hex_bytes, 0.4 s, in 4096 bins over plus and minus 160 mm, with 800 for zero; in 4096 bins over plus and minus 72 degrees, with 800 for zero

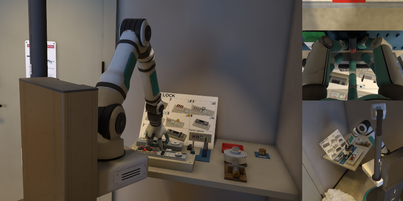R 54 501 1385, 10 92 38, -38 -32 87, 39, tips 0 -27 146, 27 -8 147, 16 23 146, -16 23 146, -27 -9 146. Base. Camera 528, 1 19 98, 100 -5 0

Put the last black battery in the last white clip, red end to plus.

8037F883484C83A801D0D8008297FA7C88097FE7CB7C780183A7BB80184E81C7F8800800800
